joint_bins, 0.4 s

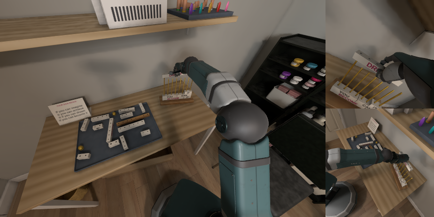R joints -43 36 67 24 4, 597 526 1021, 18 23 -96, 74 61 28, 0, tips 20 60 114, 23 94 126, 5 30 77. Torso joints 487. Base. Head 35 49. Camera 4 219 1437, 54 38 -75, 58 -81 0

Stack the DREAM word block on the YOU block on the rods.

128 129 131 124 128 0 128 128 128 128 128 128 128 128 128 128 128 128 128 128 128
